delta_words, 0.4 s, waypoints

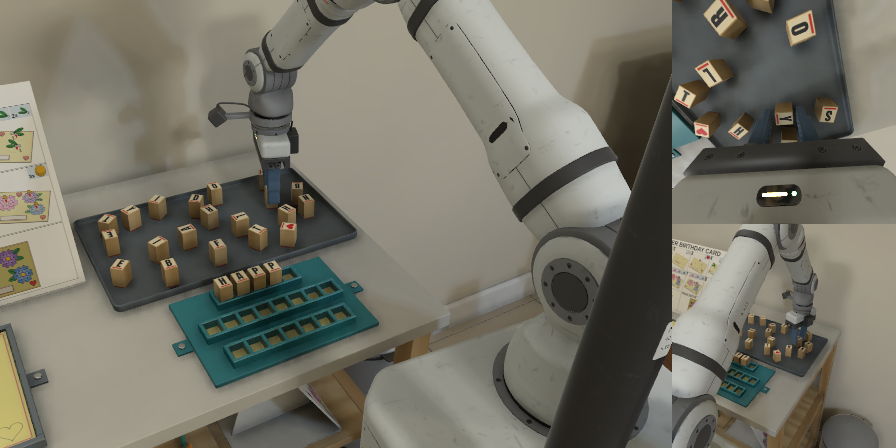R -83 634 1021, 0 100 -1, -23 1 97, 34. Base. Camera 670, 3 57 82, 100 -5 0

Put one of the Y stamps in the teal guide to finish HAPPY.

R right 0 tipaway 0 close 20 B500500500
